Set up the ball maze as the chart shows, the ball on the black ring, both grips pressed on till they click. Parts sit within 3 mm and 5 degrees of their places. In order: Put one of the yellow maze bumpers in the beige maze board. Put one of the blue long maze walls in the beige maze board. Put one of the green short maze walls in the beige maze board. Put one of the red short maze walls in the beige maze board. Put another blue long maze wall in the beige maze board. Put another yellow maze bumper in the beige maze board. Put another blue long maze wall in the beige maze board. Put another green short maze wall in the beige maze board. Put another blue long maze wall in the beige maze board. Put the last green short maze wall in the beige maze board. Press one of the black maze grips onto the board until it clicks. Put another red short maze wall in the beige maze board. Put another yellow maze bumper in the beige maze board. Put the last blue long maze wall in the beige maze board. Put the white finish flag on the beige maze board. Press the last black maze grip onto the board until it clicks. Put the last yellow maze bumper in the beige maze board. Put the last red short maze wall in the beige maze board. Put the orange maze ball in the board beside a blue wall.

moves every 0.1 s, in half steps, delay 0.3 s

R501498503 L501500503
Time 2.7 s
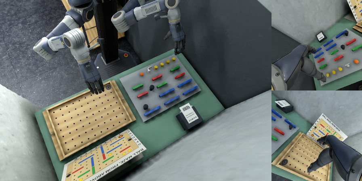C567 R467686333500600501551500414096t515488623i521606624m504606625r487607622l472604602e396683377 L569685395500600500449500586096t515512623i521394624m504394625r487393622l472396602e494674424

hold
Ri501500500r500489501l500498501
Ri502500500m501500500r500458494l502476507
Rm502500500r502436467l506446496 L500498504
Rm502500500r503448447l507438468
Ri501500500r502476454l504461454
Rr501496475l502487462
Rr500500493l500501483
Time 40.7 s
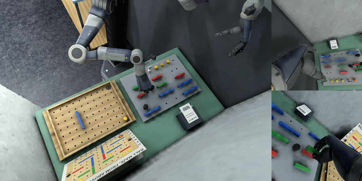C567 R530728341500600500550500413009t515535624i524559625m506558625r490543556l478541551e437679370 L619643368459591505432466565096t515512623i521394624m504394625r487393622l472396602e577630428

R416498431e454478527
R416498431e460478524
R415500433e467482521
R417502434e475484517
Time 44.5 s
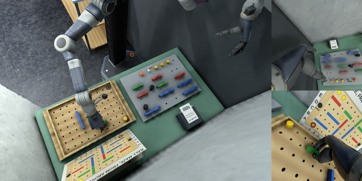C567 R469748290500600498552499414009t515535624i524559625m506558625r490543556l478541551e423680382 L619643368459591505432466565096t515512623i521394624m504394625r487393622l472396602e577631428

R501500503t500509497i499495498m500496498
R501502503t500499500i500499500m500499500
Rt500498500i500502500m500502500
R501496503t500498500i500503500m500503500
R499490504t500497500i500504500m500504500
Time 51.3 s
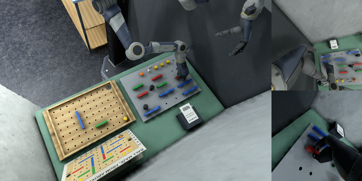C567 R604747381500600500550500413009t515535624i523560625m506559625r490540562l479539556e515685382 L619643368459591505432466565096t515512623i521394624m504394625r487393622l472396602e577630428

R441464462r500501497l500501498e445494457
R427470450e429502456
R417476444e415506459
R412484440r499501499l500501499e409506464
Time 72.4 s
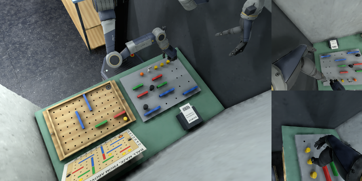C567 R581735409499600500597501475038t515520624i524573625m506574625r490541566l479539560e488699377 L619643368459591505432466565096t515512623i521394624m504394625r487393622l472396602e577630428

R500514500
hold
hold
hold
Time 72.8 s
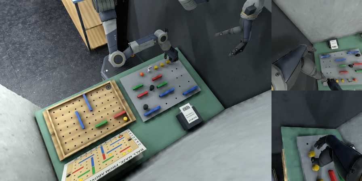C567 R583741411500600500597500474038t515520624i524573625m506574625r490541566l479539560e489701380 L619643368459591505432466565096t515512623i521394624m504394625r487393622l472396602e577630428

hold
R497500501
hold
hold
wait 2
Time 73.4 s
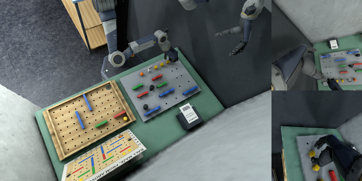C567 R583741410500600500597500474038t515520624i524573625m506574625r490541566l479539560e489701380 L619643368459591505432466565096t515512623i521394624m504394625r487393622l472396602e577630428

hold
R497500501
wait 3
R499514502t500505500i500495500m500495500
R499528502502502501500
R499530502i500495500m500495500
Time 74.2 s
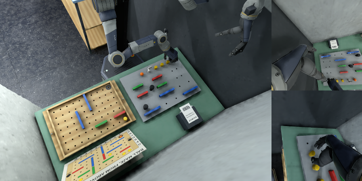C567 R583742410500600500597500474038t515520624i524573625m506574625r490541566l479539560e488701380 L619643368459591505432466565096t515512623i521394624m504394625r487393622l472396602e577630428

R498522503t500504500i500495500m500495500
R496514502t500504500i500495500m500495500
R499508502i500495500m500495500
Rt500504500i500495500m500495500
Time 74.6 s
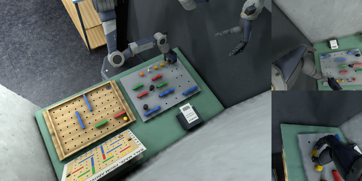C567 R583747410500600501596501473027t515525624i524567625m506568625r490541566l479539560e487703382 L619643368459591505432466565096t515512623i521394624m504394625r487393622l472396602e577630428

Rt500504500i500495500m500495500
Rt500504500i500495500m500501500
Rt500499500i500494500m500501500
Rt500504499i499498499m500497499
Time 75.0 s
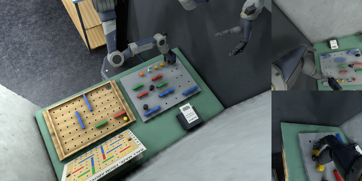C567 R583749410500600501596500473018t515529624i524561626m506563626r490541566l479539560e487704382 L619643368459591505432466565096t515512623i521394624m504394625r487393622l472396602e577630428

R497494501t501509497i499496498m500494498r500500498l500500498
R497486501t501509498i499498499m500495499r500500497
R497474501t501509498i499497499l501500497
R497462498498502499500i499496498m500495498r500500497e507484486
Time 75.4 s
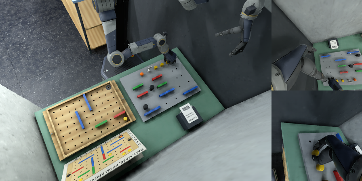C567 R583748410500600501596500473017t515529624i524560626m506562625r490541566l479539560e487704382 L619643368459591505432466565096t515512623i521394624m504394625r487393622l472396602e577630428

R487454487500508500500r500500497l501500498
R477450473500514500500l500500498
R466454454500524500500i499496499r500500497l500500498
R456460440500530500500t501510497l500500498
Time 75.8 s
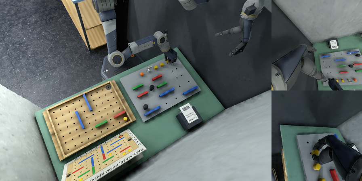C567 R582741409500600500596500471016t515530624i524560625m506562625r490541562l479539556e487701380 L619643368459591505432466565096t515512623i521394624m504394625r487393622l472396602e577630428

R450470434500534500500t501511497i499495499m500495498r500500497l500500498e459500493
R447478432499536502500t501512497m500494498l500501498e459500493
R447486432499538502500i499494498r499501498l500501498e460504500
R447490432500538500500e460506503
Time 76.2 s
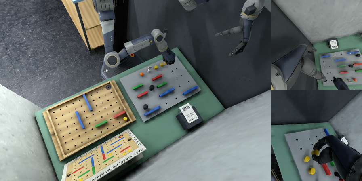C567 R573732397501600501587500451016t516530624i524560625m507562625r491540559l479540554e480702378 L619643368459591505432466565096t515512623i521394624m504394625r487393622l472396602e577630428

R448490430500536500500m499493497l500501499
R448494430499536502500r500501499l500501499
R448496430499536502500
R447496432499536502500e470502506
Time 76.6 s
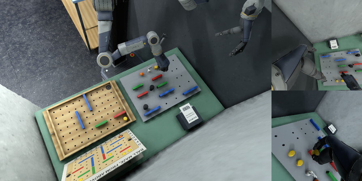C567 R562730381501600501570500429016t515530624i524559625m507562626r490541557l479541552e470703379 L619643368459591505432466565096t515512623i521394624m504394625r487393622l472396602e577630428

R448498433500538500500r500501499e472500503
R448498433500538500500
R448498430499536502500
R448498430499536502500
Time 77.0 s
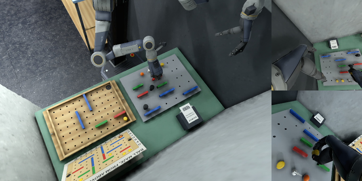C567 R550729366501600501548500412015t515530624i524559625m506562625r490542556l478542551e463704380 L619643368459591505432466565096t515512623i521394624m504394625r487393622l472396602e577630428

R447500432500536500500e484496499
R447500432500536500500e486492496
R448498430499536502500e492492495
R448498433499538502500e494492494
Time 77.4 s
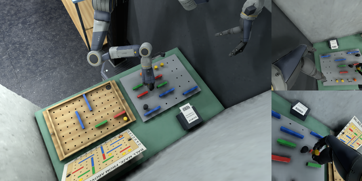C567 R539729350501600501522501402015t515530624i524559625m506562625r490543556l478542551e458704382 L619643368459591505432466565096t515512623i521394624m504394625r487393622l472396602e577630428

R448498433500538500500e497492491
R449500431500536500500e498490489
R449500431499536502500e500488488
R447500432497536501500t500512497e503486485
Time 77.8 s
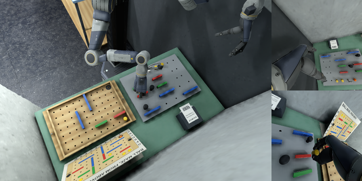C567 R527729334501600501493501400015t516530624i524559625m506562625r490543556l478542551e456703381 L619643368459591505432466565096t515512623i521394624m504394625r487393622l472396602e577630428

R448504433498536499500e504486483
R448506433500536500500e509484482
R449506431499536502500e513480480
R449510431499538502500e514478478
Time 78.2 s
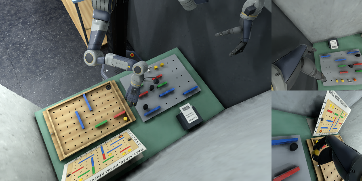C567 R516730319501600501467501406015t515530624i524559625m506562625r490543556l478542551e456700378 L619643368459591505432466565096t515512623i521394624m504394625r487393622l472396602e577631428

R448514433498538499500e517478478
R451520437498534499500
R459528449499528502500
R473532465499520502500
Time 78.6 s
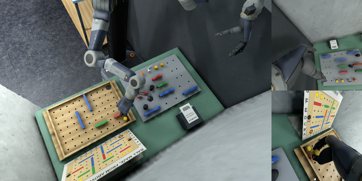C567 R504733303501600501441501419015t515530624i524559625m506562625r490543556l478542551e459696373 L619643368459591505432466565096t515512623i521394624m504394625r487393622l472396602e577630428

R486528481497510501500
R494520494497504501500
R499512502
hold
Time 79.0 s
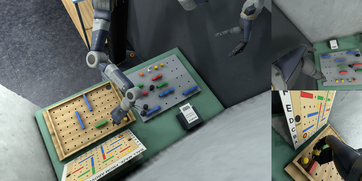C567 R498740294501600501429501429015t515530624i524559625m506562625r490543556l478542551e463694371 L619643368459591505432466565096t515512623i521394624m504394625r487393622l472396602e577630428

hold
hold
R501500503
hold
R499498504
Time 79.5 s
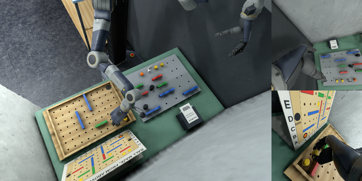C567 R498742294500600500429500430015t515530624i524559625m506562625r490543556l478542551e463694371 L619643368459591505432466565096t515512623i521394624m504394625r487393622l472396602e577630428

hold
hold
hold
Rt499512497i499496499
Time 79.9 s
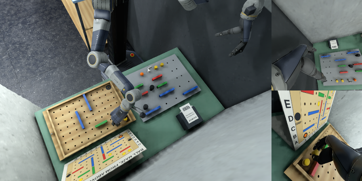C567 R498742294500600500429500430015t515530624i524559625m506562625r490543556l478542551e463694372 L619643368459591505432466565096t515512623i521394624m504394625r487393622l472396602e577630428

hold
R502496504
hold
hold
hold
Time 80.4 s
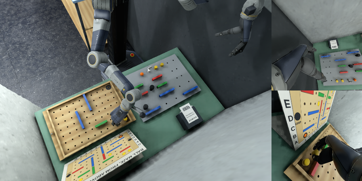C567 R498742294500600500429500430015t514531624i524559625m506562625r490543556l478542551e463694372 L619643368459591505432466565096t515512623i521394624m504394625r487393622l472396602e577630428

R499510502501500498500
R500522500504500498500
R500522500
R501514503
R499512504
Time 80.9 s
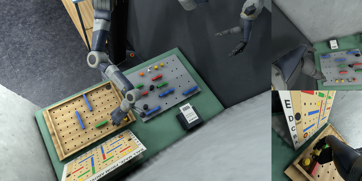C567 R498743294501600501429501430015t514531624i524559625m506562625r490543556l478542551e464695372 L619643368459591505432466565096t515512623i521394624m504394625r487393622l472396602e577630428

R499512504
R501508503
hold
hold
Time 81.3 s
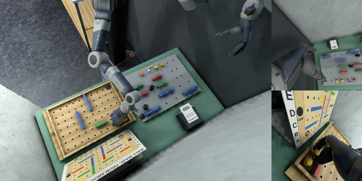C567 R498747294501600502429502430015t514531624i524559625m506562625r490543556l478542551e464695372 L619643368459591505432466565096t515512623i521394624m504394625r487393622l472396602e577630428

hold
R499500502t500506498i499498499m500496498
R499502502t501500500i500499500m500499500
Rt500498500i500502500m500501500
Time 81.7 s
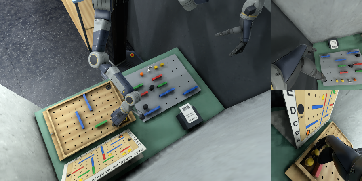C567 R498748294501600502429502430015t514531624i524559625m506562625r490543556l478542551e465696372 L619643368459591505432466565096t515512623i521394624m504394625r487393622l472396602e577630428

R499496504t500498500i500503500m500503500
R499490504t500497500i500504500m500504500
R501480503t500494500i500509500m500507500r500499502l500499501
R505464503t500496500m500505500r500497503l500499504e497486491
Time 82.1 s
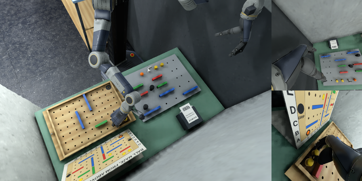C567 R498749293501600502429502430018t515529625i524561625m506563626r490543556l478542551e465696372 L619643368459591505432466565096t515512623i521394624m504394625r487393622l472396602e577630428

R512452510498496499500r500498506l500499503
R535448520498488499500r500499504l501499505
R559452531498482499500t501500500r500500503l500500503
R580464543498476499500r500500502l500500503
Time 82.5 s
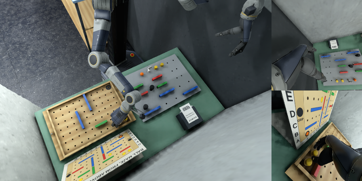C567 R499743294501600502429502429031t514524625i524569625m506570626r490540558l478541553e463694371 L619643368459591505432466565096t515512623i521394624m504394625r487393622l472396602e577630428

R591476547498472496500r500500502l500500502e523500498
R597488549498470496500r500500502e525500498
R596494551498470496500r500500502e532502499
R598498552498470496500r500500502l501500501e537504502
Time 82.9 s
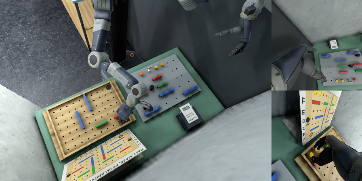C567 R513735301503600500441502419031t515524625i524570625m506570625r490540562l478540557e466694371 L619643368459591505432466565096t515512623i521394624m504394625r487393622l472396602e577630428

R598498552498470496500r500500502e539500502
R598498552498470496500l500499501e540498500
R597498549498470496500l500499501e543496500
R597498549498470496500e545492501
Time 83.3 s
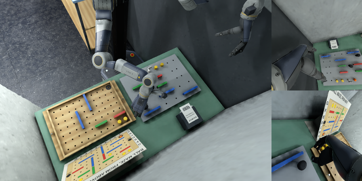C567 R534734311505600499461501408031t515524625i524570625m506570625r490540565l479540559e473695372 L619643368459591505432466565096t515512623i521394624m504394625r487393622l472396602e577630428

R596498551499470494500e548490500
R596498551501470496500
R595498548501470496500
R597498549499470494500
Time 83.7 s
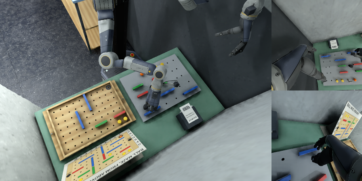C567 R556734322508600499483501401031t515524625i524570625m506570625r490540566l479539560e482694372 L619643368459591505432466565096t515512623i521394624m504394625r487393622l472396602e577630428

R594500550499470494500e553482506
R594500550499470494500
R595500548499470494500
R597502549501470496500
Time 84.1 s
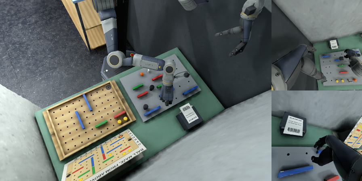C567 R577734332511599502506501400031t515524625i524570625m506570625r490540566l479539560e494691373 L619643368459591505432466565096t515512623i521394624m504394625r487393622l472396602e577630428

R595502548501470496500
R593508549502470494500
R589512546502472494500e564472530
R574514536501476496500
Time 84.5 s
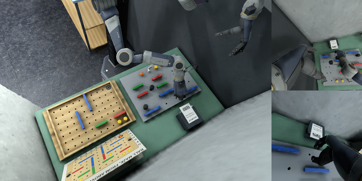C567 R599735343513599505528501404031t515524625i524570625m506570625r490540566l479539560e507687377 L619643368459591505432466565096t515512623i521394624m504394625r487393622l472396602e577630428

R555516526499482497500
R530520517499490497500
R512518508
R501512503
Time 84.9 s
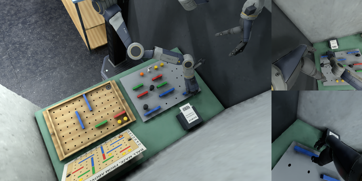C567 R617738352514599508547501412031t515524625i524570625m506570625r490540566l479539560e520682384 L619643368459591505432466565096t515512623i521394624m504394625r487393622l472396602e577630428

hold
R496500502
hold
hold
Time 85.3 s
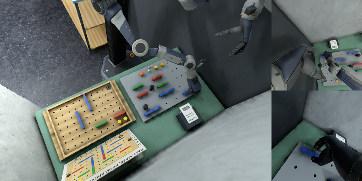C567 R620741353515599509549500413031t515524625i524570625m506570625r490540566l479539560e521682386 L619643368459591505432466565096t515512623i521394624m504394625r487393622l472396602e577630428

hold
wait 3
R494498501
hold
hold
